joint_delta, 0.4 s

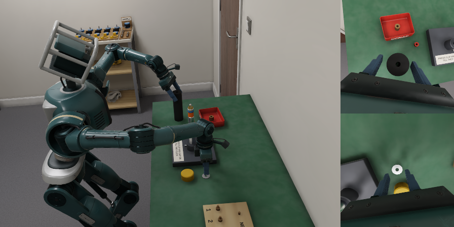R joints 101 24 -119 71 -72 72 -139, 564 -167 47, 0 -1 -100, 1 -100 1, 42. L joints 123 76 -120 119 -95 61 -154, 468 310 151, 47 -16 -87, -32 -95 0, 76. Torso joints 321. Base. Camera 463 -1280 1015, -2 85 -52, 100 -2 -8

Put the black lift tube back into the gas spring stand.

L500500500501499500500457 B500500500
